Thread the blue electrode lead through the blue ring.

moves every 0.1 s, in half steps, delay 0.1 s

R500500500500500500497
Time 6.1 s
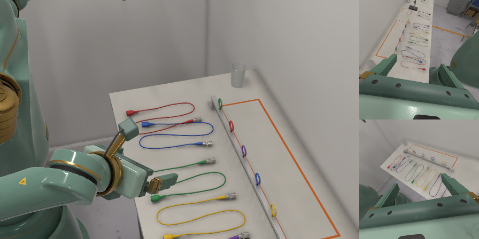C542 R478669403541561567584503446110e386651360 L471670564521558421403499474110e400676624

R501504510500502500500
R504512526500508500489
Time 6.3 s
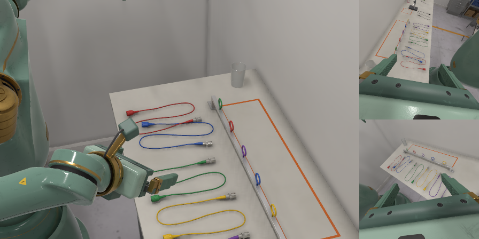C542 R478669404542561567584503446107e386651360 L471670564520558421403499474110e400676624

R510528551498514502500 L498498500
R518542574496522504492
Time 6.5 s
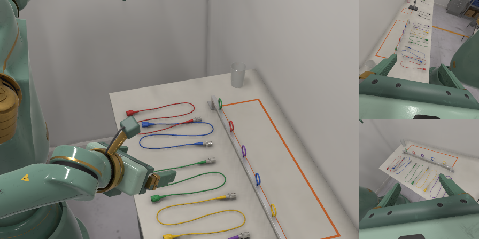C542 R479672409544562565581503441099e386651360 L471670564520558421403499474110e400676624

R525550590498526506500
R529550595498528504492
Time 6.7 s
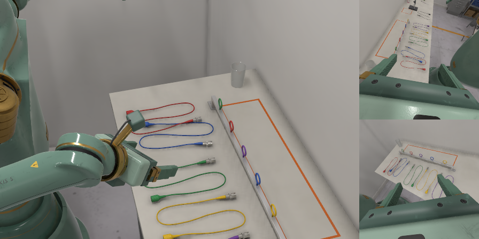C542 R482678418549564559575504434091e389649360 L471670564521558421403499474110e400676624

R539548589498526504500e576484498
R552546584498526504494e608506498
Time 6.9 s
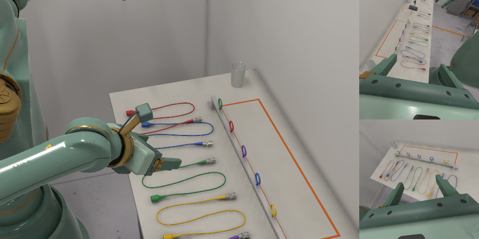C542 R486683427553566553568504427083e396647360 L471670564521558421403499474110e400676624

R560544585498524504500e632546500
R559544587500524502493
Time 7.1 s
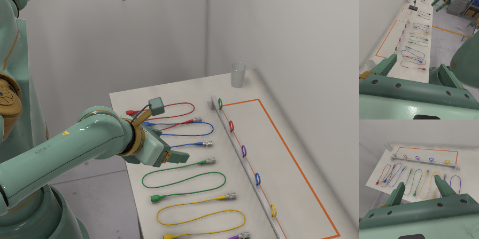C542 R493688436556568547562504421077e410650360 L471670564521558421403499474110e400676624

R553544586500526502500
R541544589498528502493
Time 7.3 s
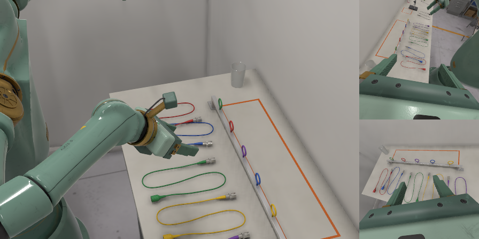C542 R498693445559569542555504416070e426665363 L471670564521558421403499474110e400676624

R527546594498526502500e634632587
R512548599498526504493e617592599
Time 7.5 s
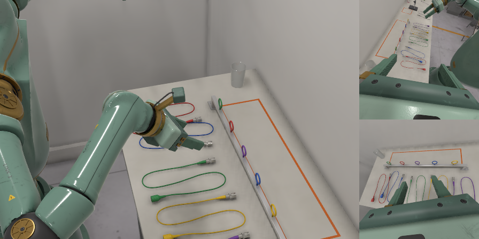C542 R502698454562570536547504412063e440679371 L471670564520558421403499474110e400676624

R499542586498522504500e592540585
R489530567498516502500e568480555
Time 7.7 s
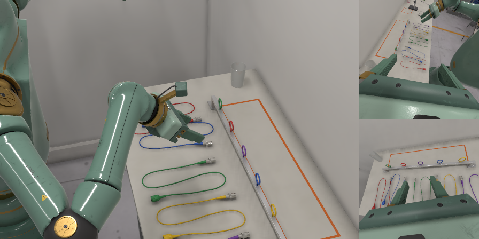C542 R502703464563571530539504408056e450685381 L471670564521558421403499474110e400676624

R486524549498512502500e555428534
R485522539498510502500e549402536
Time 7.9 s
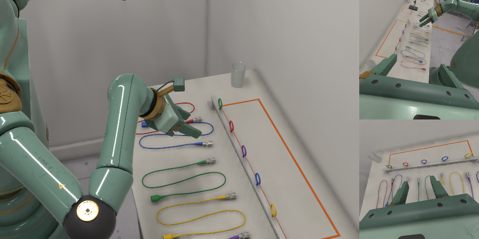C542 R501706470565571527535504406056e456678385 L471670564521558421403499474110e400676624

R487526539498510504491e548398548
R486534551496514504500e558394579
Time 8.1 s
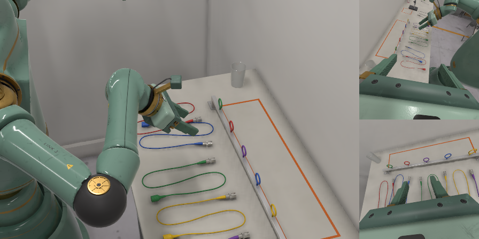C542 R500708474565572524531503405047e461667389 L471670564521558421403499474110e400676624

R487544561496520506500e563404615
R493548570496524506492e558438635
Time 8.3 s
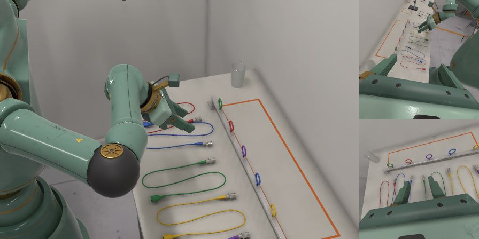C542 R499713480566573518524502403047e468657401 L471670564521558421403499474110e400676624

R500552580496528506500e550468650
R504546579496524506497e533482643
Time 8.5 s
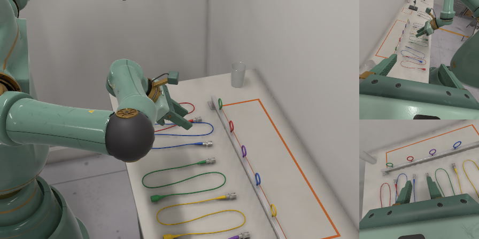C542 R499718488566574510514501401039e474653416 L471670564521558421403499474110e400676624

R505536563496518504500e518494606
R503518538500510502500e505496563
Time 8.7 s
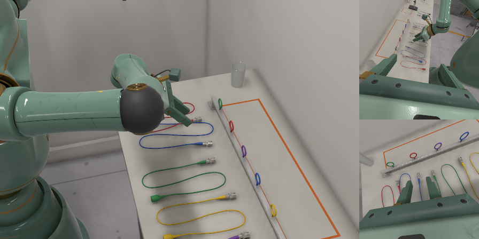C542 R500722496566575504507500400036e476652429 L471670564520558421403499474110e400676624

R499510514500504502500
hold
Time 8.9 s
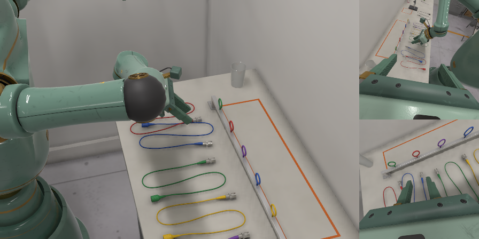C542 R501723498566575503504500400036e476652432 L471670564521558421403499474110e400676624

hold
hold
R498504500e502512496 L500504500
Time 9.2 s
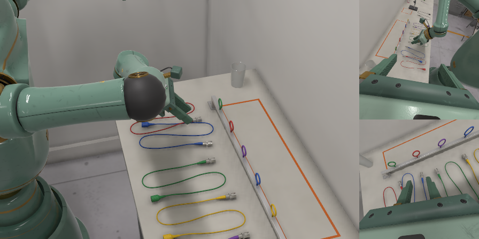C542 R501723498565576503505500400036e476652432 L471670564520558421403499474110e400676624

R500518500e509544489 L502518500e502516504
R500536500e515572487 L502536500e504532506
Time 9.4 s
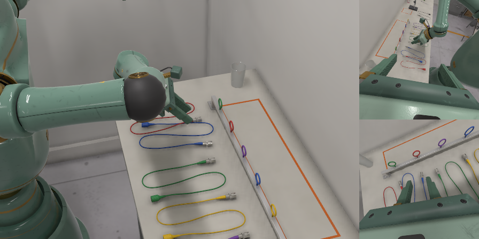C542 R500724498565576503505500400036e477656431 L471670564521558421403499474110e400677625

R502548498500500502500e517572491 L502548500500500502500e503542508
R502546500e516554499 L500548500e501544510
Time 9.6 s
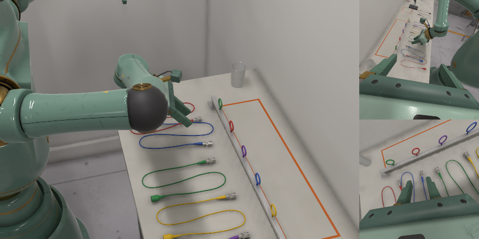C542 R500729498565576503505500400036e478664430 L471675564520558421403499474110e400682625

R498538500e516538505 L498538500e503542510
R496524500500500498500e514522505 L494522498500500498500e505534508
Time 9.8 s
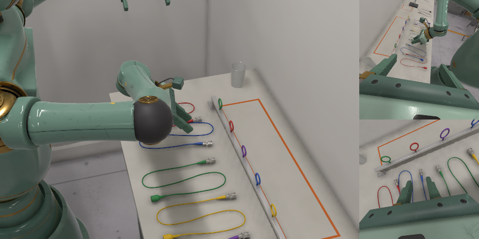C542 R501734498564576503505500400036e480668431 L471681565520558421403498474110e400686626

R498506498 L494506498
hold
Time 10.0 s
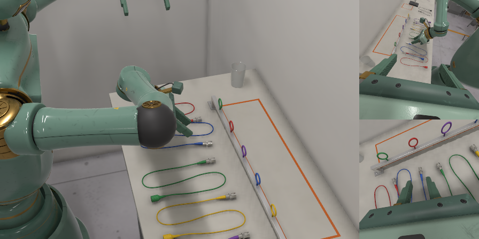C542 R501736498565576503505500400036e481669431 L471683564521558421403499474110e401689627

hold
hold
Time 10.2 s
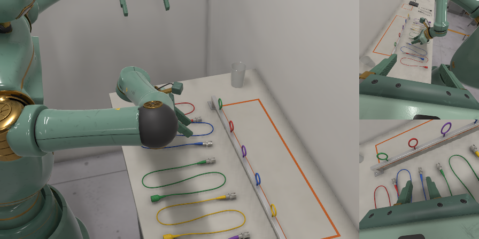C542 R500735497565576503505500400036e481669431 L470682564521558421403499474110e400688627

hold
R504512498500502502488
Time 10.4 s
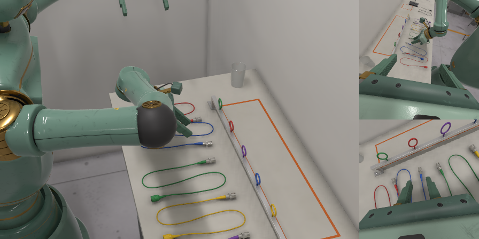C542 R500736498565576503505500400036e481669431 L471682564521558421403499474110e400688627

R510524497500502504500e502506498
R518540495501504510500e500504504
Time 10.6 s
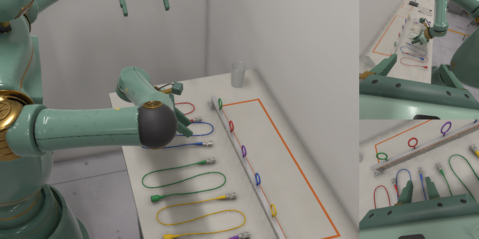C542 R501737497564576502504500400024e481670431 L471682564521558421403499474110e400689627

R526550496501504512500e500504506
R524546498501502510500e502512504
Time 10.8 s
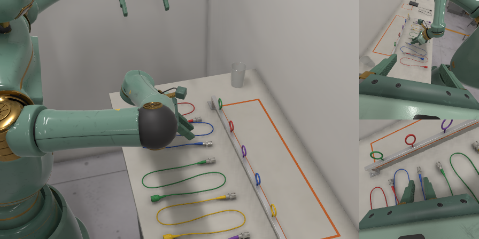C542 R504742497561579502502500400024e481670432 L471682564521558421403499474110e400688627

R520536498
R514522499500500502500
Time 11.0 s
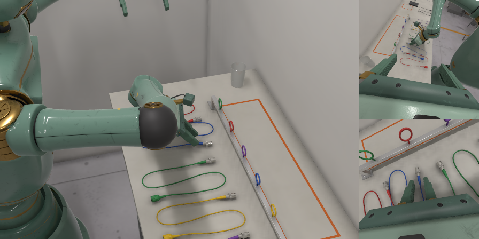C542 R506747497559581501502500400024e481672432 L471682564521558421403499474110e401689627

R508512499
R502504500
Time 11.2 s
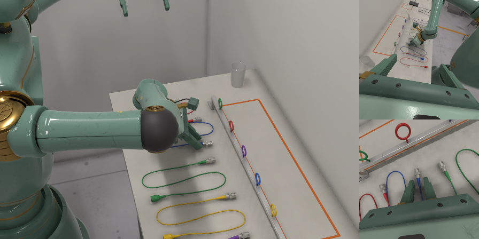C542 R508749497558581501502500400024e482674432 L471682564521558421403499474110e401689627

hold
hold
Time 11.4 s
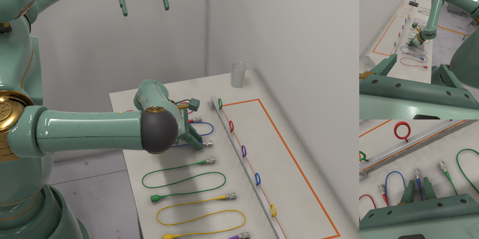C542 R508749497558581501502500400024e482674432 L471682564521558421403499474110e401689627

R500500500500500500476
hold
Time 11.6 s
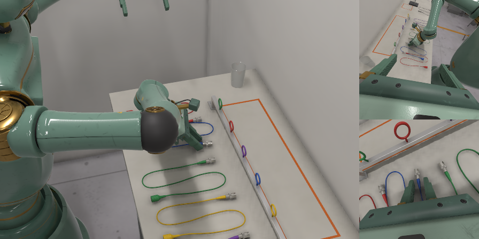C542 R508749497558581501502500400022e482674432 L471682564521558421403499474110e401689627

R500500500
hold
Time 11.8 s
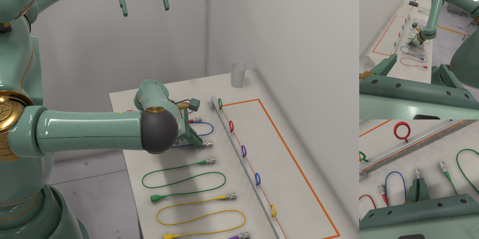C542 R508749497558581501502500400005e482674432 L471682564521558421403499474110e401689627

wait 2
R500490494
R501480486
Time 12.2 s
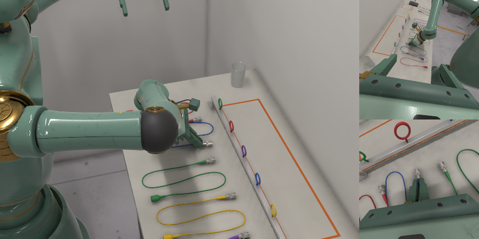C542 R508749497558581501502500400005e481673431 L471682564521558421403499474110e401689627

R504464470
R508454452500498500500
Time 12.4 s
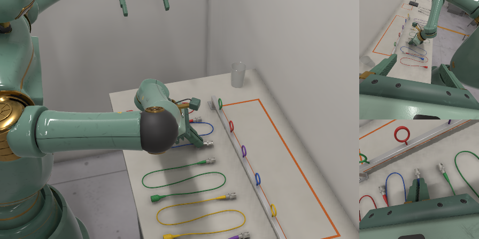C542 R508747495558581501502500400005e481671428 L471682564521558421403499474110e401689627

R513454433500494500500
R521462417500490500500
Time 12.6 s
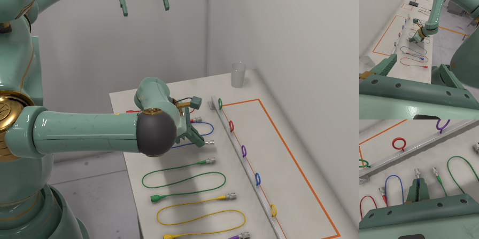C542 R509741489558581502503500400005e479668420 L471682564521557421403499474110e401689627

R526472404500486500500
R528480398498484498500e449492384
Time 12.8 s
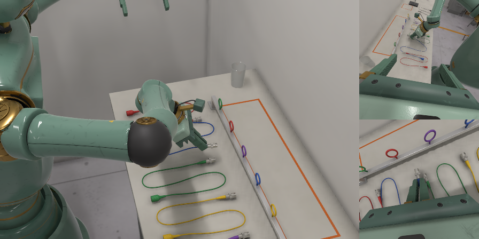C542 R512738480558581505508501400005e475667407 L471682564521557421403499474110e401689627

R528484396498484498500e440496391
R528484400500486500500e434504397
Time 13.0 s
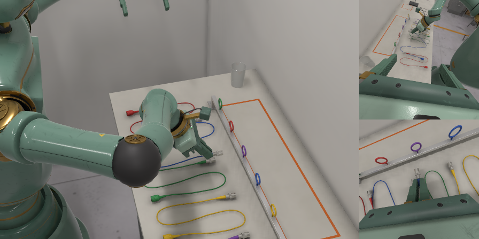C542 R515736469558581508514500401005e469666396 L471682564521557421403499474110e400688627

R533486408500486500500e438508417
R540488421500488498500
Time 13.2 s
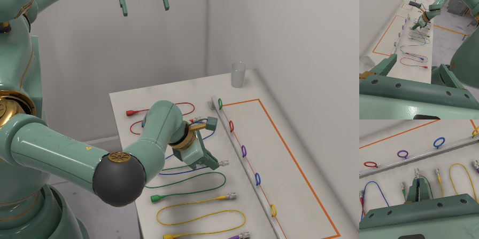C542 R517735458557581512519500402005e462667386 L471682564521557421403499474110e400689627

R543494441
R541496463500498500500
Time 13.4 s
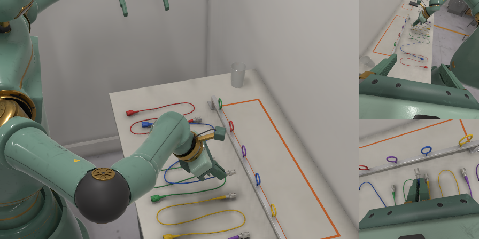C542 R522734451557581514523500403005e458668382 L471682564521558421403499474110e400688627

R534498481
R523498490
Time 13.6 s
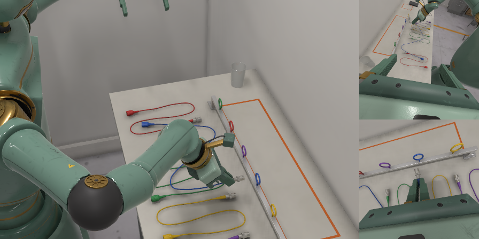C542 R526734447557581514524501403005e458668382 L471682564521558421403499474110e400688627

hold
hold
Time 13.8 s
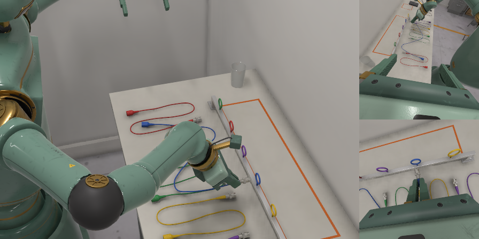C542 R528734447557581514524501403005e458669382 L471682564521558421403499474110e400688627

R498500500
hold
